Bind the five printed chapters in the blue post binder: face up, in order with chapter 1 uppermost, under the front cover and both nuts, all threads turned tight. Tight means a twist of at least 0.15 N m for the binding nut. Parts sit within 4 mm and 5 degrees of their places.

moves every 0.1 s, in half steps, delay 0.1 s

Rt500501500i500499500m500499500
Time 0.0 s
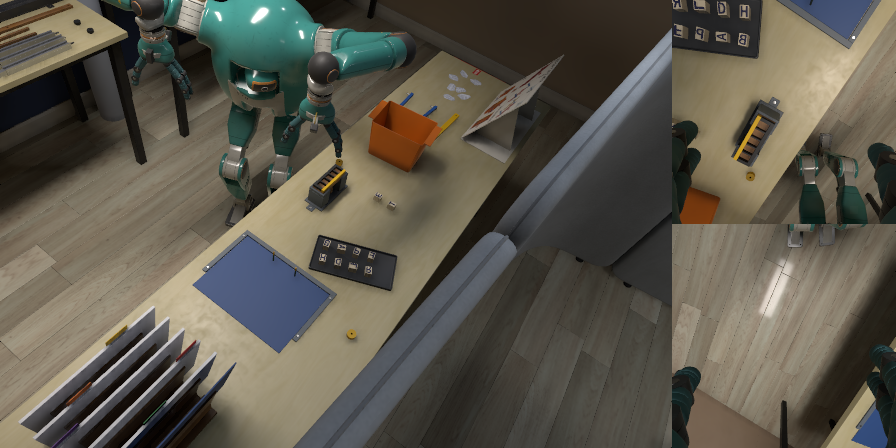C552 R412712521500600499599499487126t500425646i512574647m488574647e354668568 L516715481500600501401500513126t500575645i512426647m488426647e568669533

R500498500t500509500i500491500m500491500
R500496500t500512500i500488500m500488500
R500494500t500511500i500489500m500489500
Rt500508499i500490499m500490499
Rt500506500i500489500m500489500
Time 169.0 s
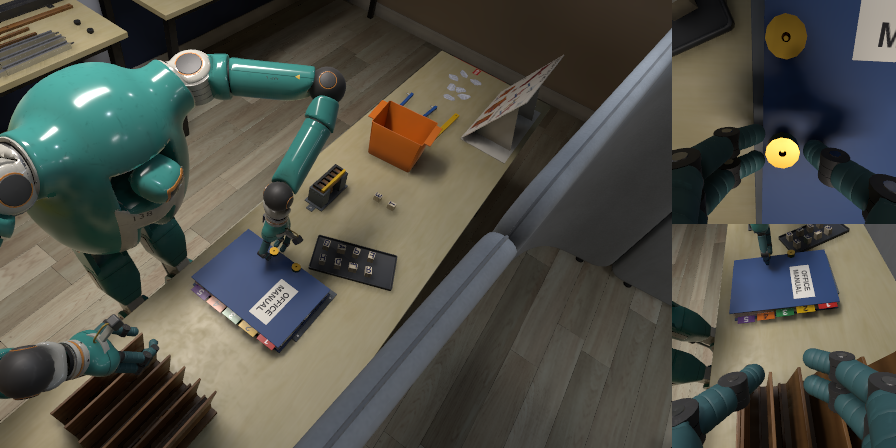C552 R440719341541573555578503438029t500476645i512523646m488523646e354717323 L497775435500600500450500413029t500524645i512477647m488478647e521675493

L502502501500380500500e500512509
L502500501500380500500
L502498501497380501500
L501500503499380502500e500512511
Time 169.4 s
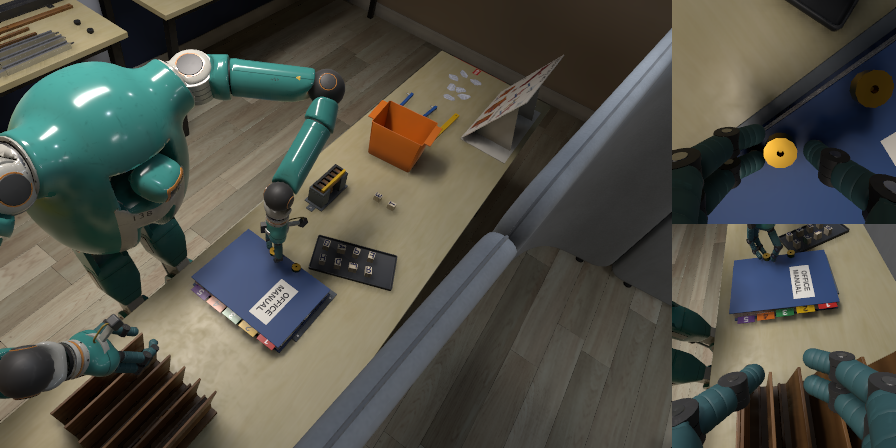C552 R440719341541573555578503438029t500476645i512523646m488523646e354717324 L498775435500600500536500407029t500524645i512477647m488478647e521678494

L501500503500380500500
L502500501500382500500
L501500503500380500500e500512509
L499500502500380500500
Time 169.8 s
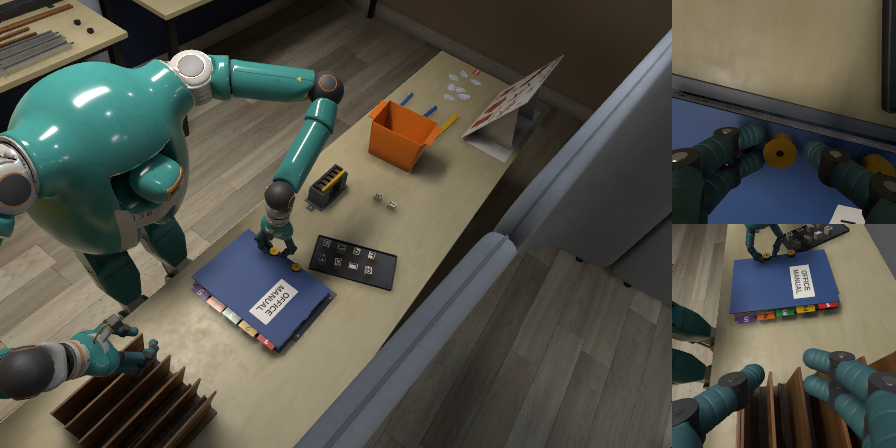C552 R440720341541573555578503438029t500476645i512523646m488523646e354717324 L498775435500600500595500470029t500524645i512477647m488478647e521682497

L498500504500380500500t500496500i500505500m500505500
L499500502500380500500t500495500e498512510
L499500502498388499500t500495500i500506500m500505500
L499500502498430499500t500495500i500506500m500501500
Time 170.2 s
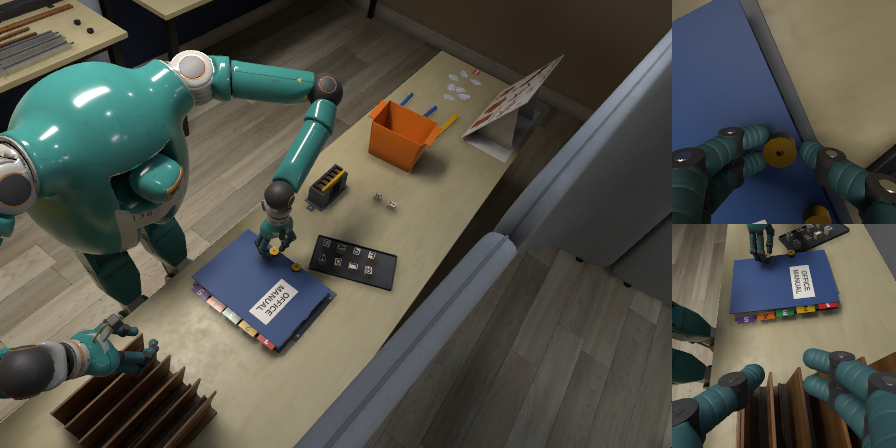C552 R440719341541573555578503438029t500476645i512523646m488523646e354717324 L498775436500600500583500555022t500520645i512481647m488481647e520685499

L499502502500474500500t500495500i500501500
Lt500495500
Lt500494498i500507498m500507498
L501500498500508500500t500483491i500518493m500517493
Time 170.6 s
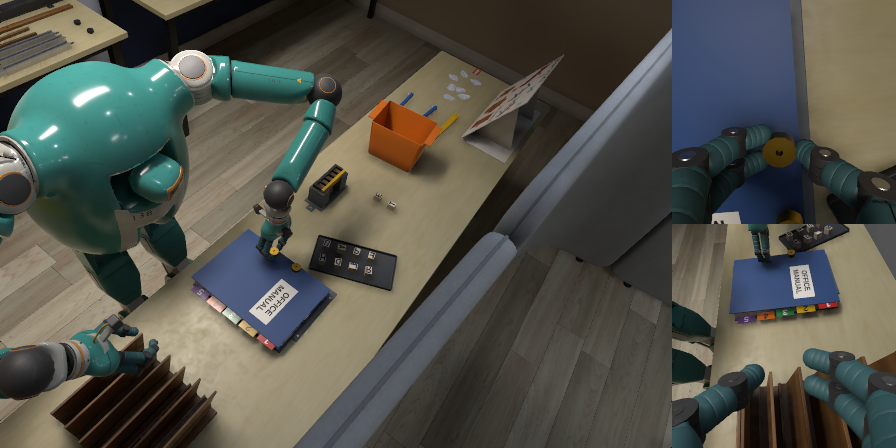C552 R440720341541573555578503438029t500476645i512523646m488523646e354717324 L498775436500600500570499572018t500516646i512482647m488480647e520686500

L501500498500542500500t500474485i500525489m500525489
L501500498500578500500t500479489i500520491m500519492e501486492
L503500499500594500500i500518492m500518493
L501498498500598500500
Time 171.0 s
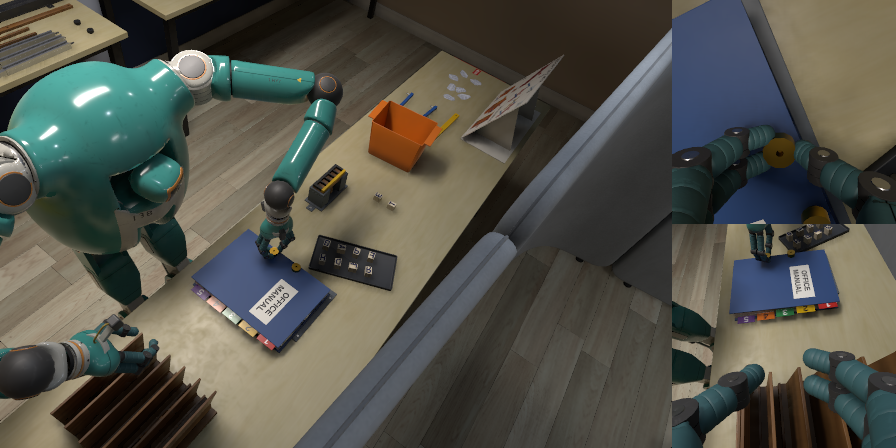C552 R440720341541573555578503438029t500476645i512523646m488523646e354717324 L498775436500600500592500539013t500515645i512485646m488483646e520685499

L501498498500600500500e502486490
L501500498501600498500
L501498498501600498500
L501498498500600500500e499486488
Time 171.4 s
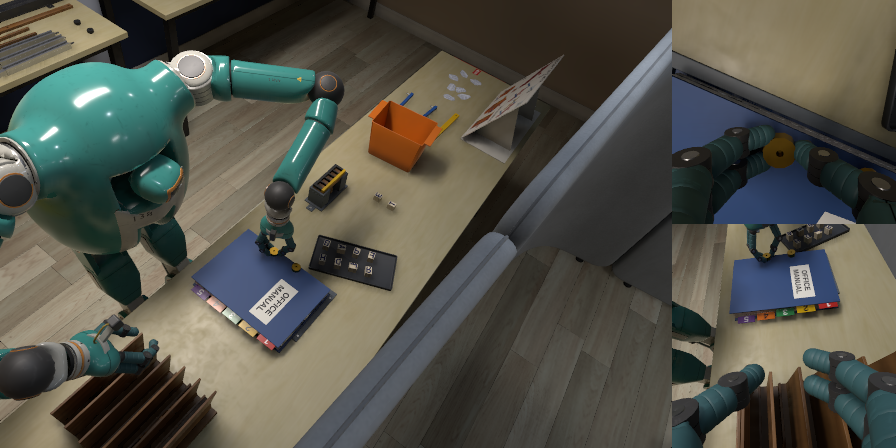C552 R440720341541573555578503438029t500476645i512523646m488523646e354717323 L498775435500600500594500467013t500515645i512485646m488483646e521682497

L499500497500598500500
L499498497501592498500
L500498500501558498500
L500498500500522500500
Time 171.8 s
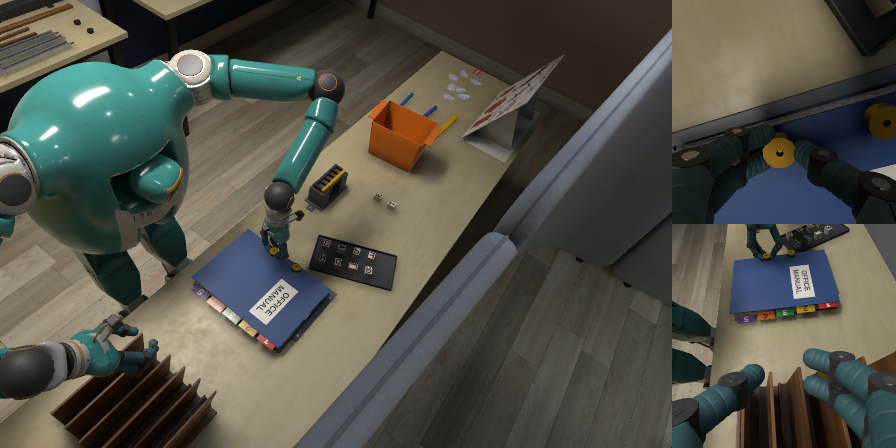C552 R440720341541573555578503438029t500476645i512523646m488523646e354717324 L498775435500600500552500415014t500515645i512485646m488483646e521680495

Lt500478489i500519492m500519493
Lt500479489m500518493
Li500518492
hold
L500498500500526500500
L500498500500574500500e500488491
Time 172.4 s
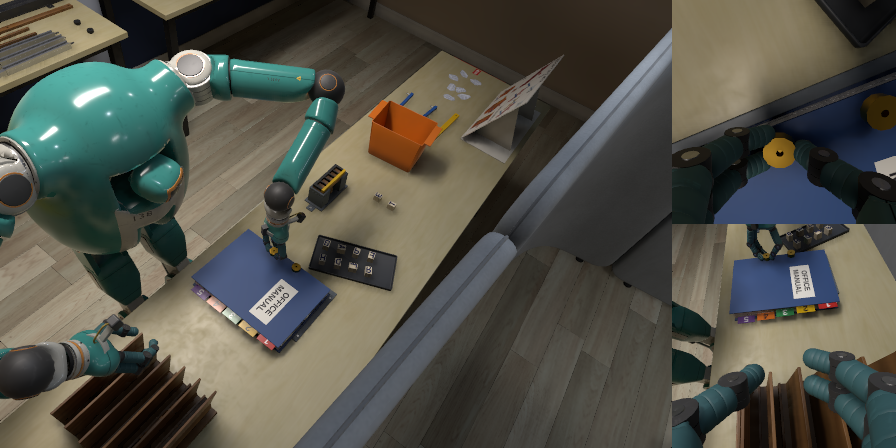C552 R440720341541573555578503438029t500476645i512523646m488523646e354717324 L498775435500600500549500413013t500515645i512485646m488483646e521679495

L498500499501606498500t500478489i500519492
L498498499501616498500t500475486i500521490m500521491
L497498501500620500500t500472484i500524489m500524490e498482490
L499498502500620500500t500475486i500521490m500521491
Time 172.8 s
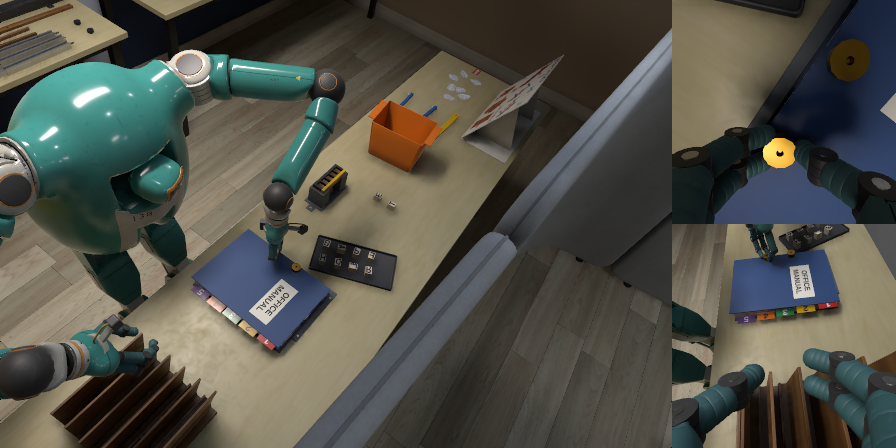C552 R440720341541573555578503438029t500476645i512523646m488523646e354717323 L497775434500600500482500402013t500515645i512485646m488484646e521677493

L499498502500620500500t500472484i500523489m500523490
L499498502501620498500t500471483i500524489m500524489e500484491
L499498502501594498500i500524488
L502498501500546500500m500523489
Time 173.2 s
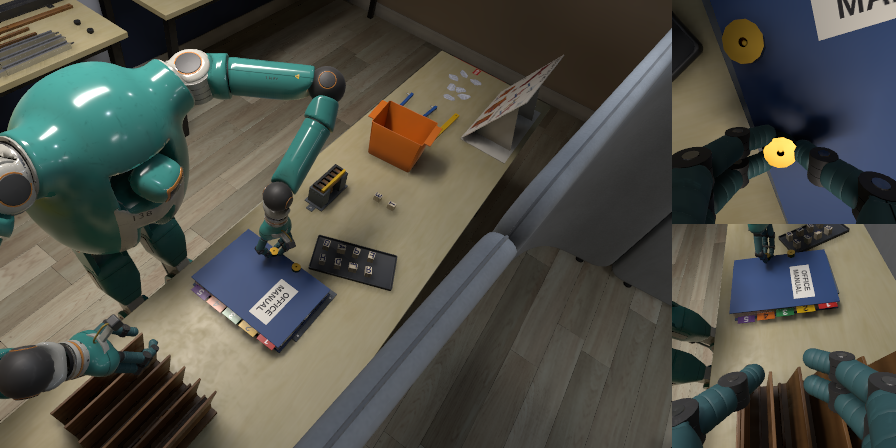C552 R440720341541573555578503438029t500476645i512523646m488523646e354717324 L497775435500600500413500451013t500515645i512486646m488485646e520674491

hold
hold
L503498499500502500500t500477488i500519492m500517493
Lt500492497i500507498m500506498
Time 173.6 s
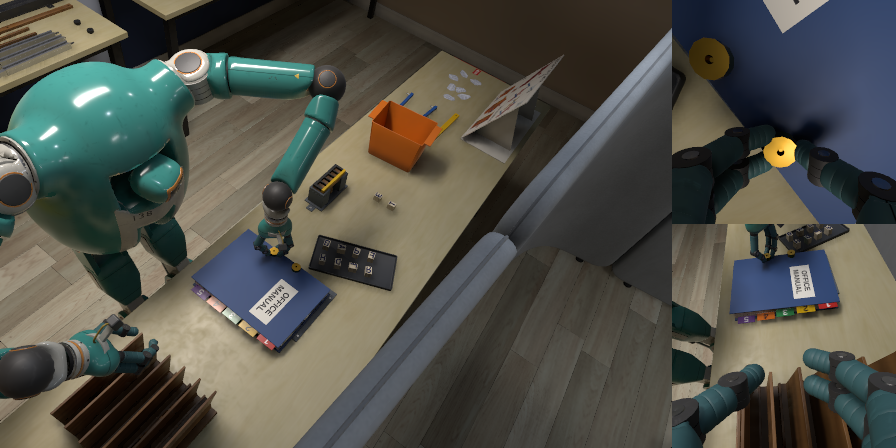C552 R440719341541573555578503438029t500476645i512523646m488523646e354717324 L497775435500600500405500470013t500515645i512485646m488485646e520673491

Lt500501500i500499500m500499500
Lt500502500i500498500m500498500
L501500498t500502500i500497500m500496500
Lt500503500i500496500m500496500
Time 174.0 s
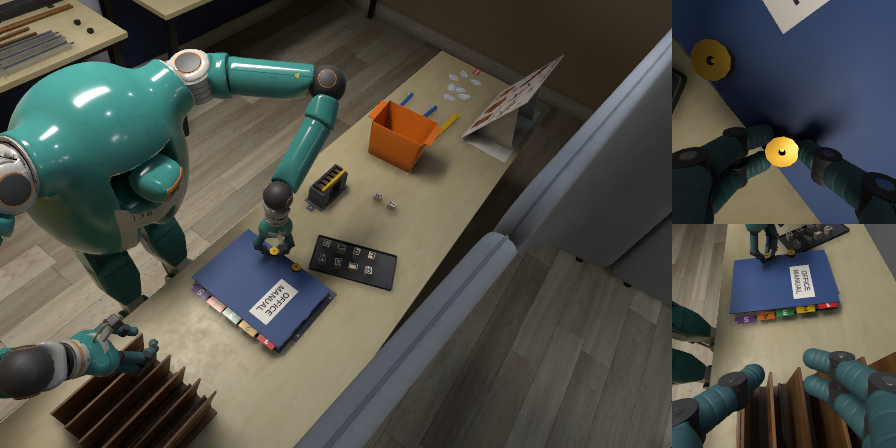C552 R440719341541573555578503438029t500476645i512523646m488523646e354717324 L497775435500600500404500470019t500519645i512483647m488482646e520673491

Lt500504500i500495500m500495500
Lt500504500i500496500
Lm500498500
hold
L499496502t500503500i500497500m500498500
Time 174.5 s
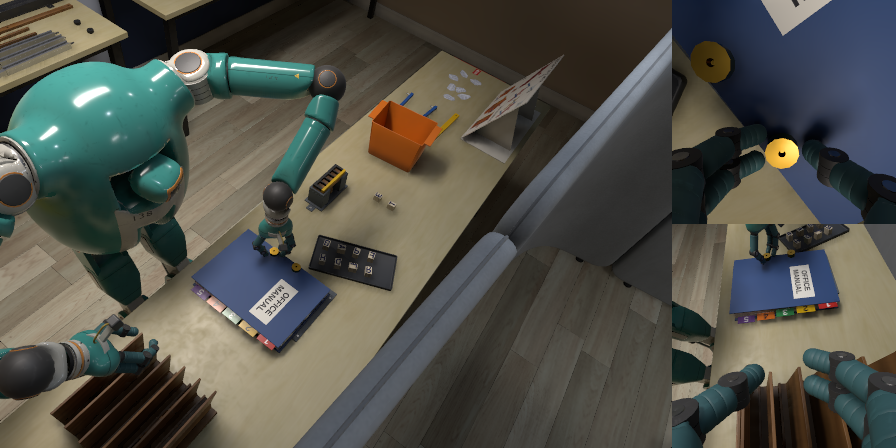C552 R440720341541573555578503438029t500476645i512523646m488523646e354717324 L497775435500600500404500471028t500523645i512478647m488477647e520673491

L499480502i500497500
L498460499t500503500i500496500m500497500
L497434501
L496412505e490442528
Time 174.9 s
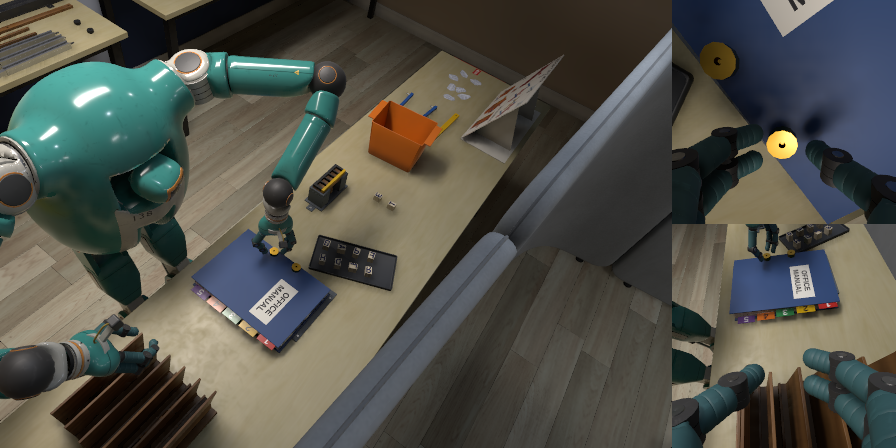C552 R440720341541573555578503438029t500476645i512523646m488523646e354717324 L497771435500600500404500470033t500526645i512475647m488476647e520671492

L492404514e485436535
L488406523
L485418529
L485436529
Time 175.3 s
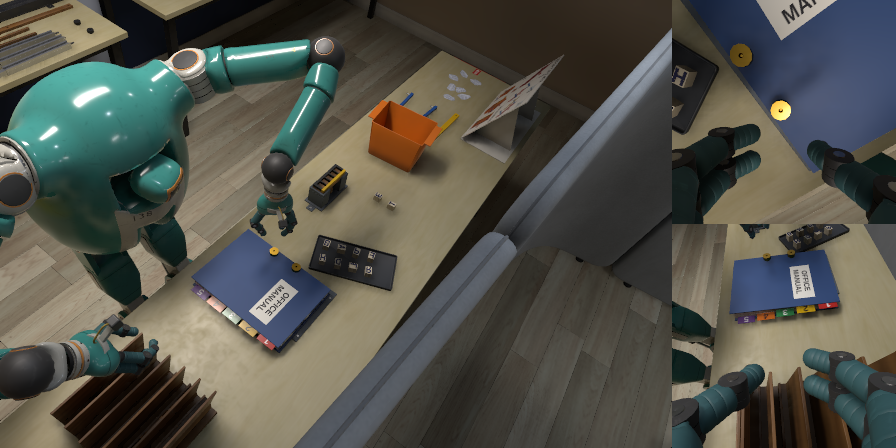C552 R440720341541572555578503438029t500476645i512523646m488523646e354717324 L495751438500600500404500471036t500527645i512474647m488474647e517658501

L490464518
hold
hold
hold
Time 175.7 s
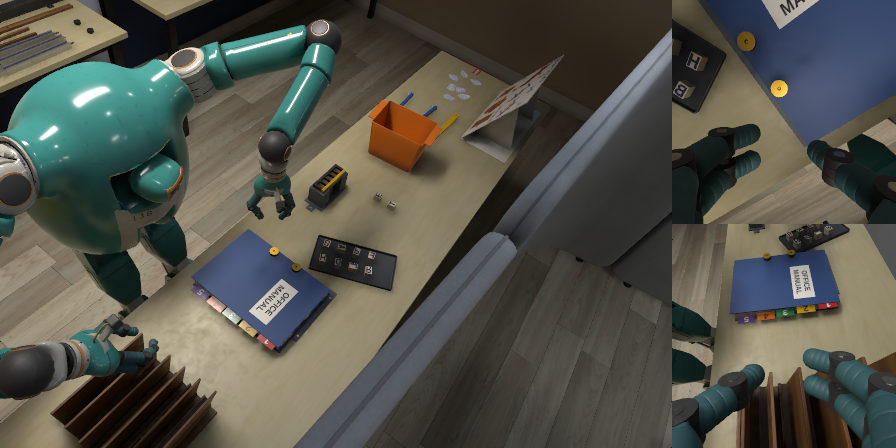C552 R440720341541573555578503438029t500476645i512523646m488523646e354717324 L493742442500600500404500471036t500527645i512474647m488474647e515654507

hold
hold
hold
hold
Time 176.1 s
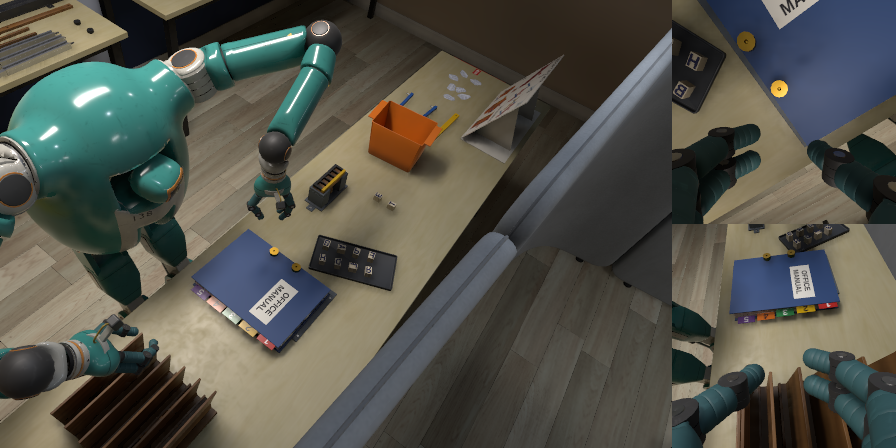C552 R440720341541573555578503438029t500476645i512523646m488523646e354717324 L493742442500600500404500471036t500527645i512474647m488474647e515654507

hold
hold
hold
hold
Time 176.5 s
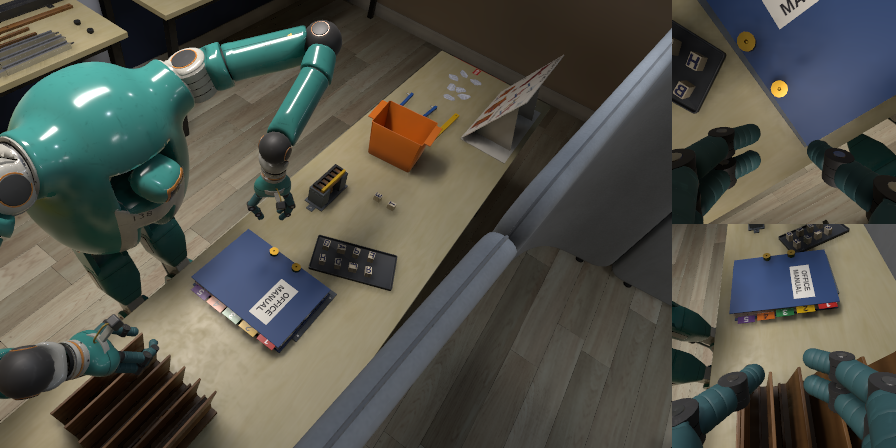C552 R440720341541573555578503438029t500476645i512523646m488523646e354717324 L493742442500600500404500471036t500527645i512474647m488474647e515654507

done
